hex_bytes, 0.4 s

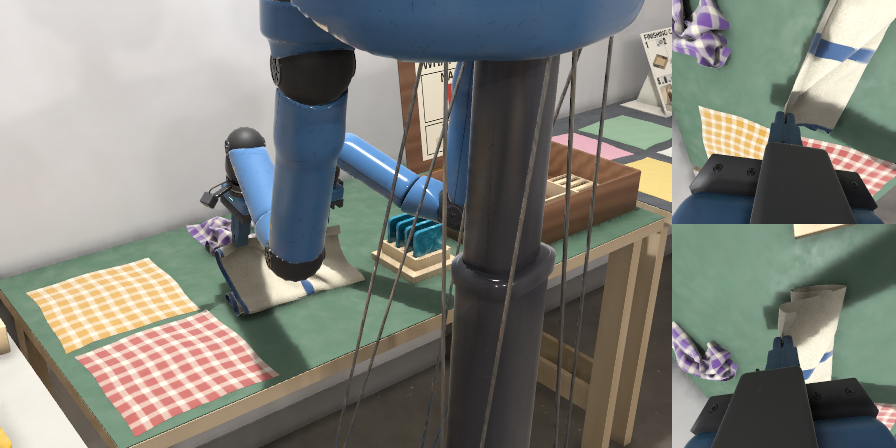R -46 772 1637, -9 99 13, 58 15 -80, 2. L -209 755 1551, -12 98 16, 58 20 -79, 2. Base. Camera 1678, 0 42 91, 100 1 0

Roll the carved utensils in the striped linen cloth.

8066E19966727F7801F7B80B6AA9D9706800802F7A800800800
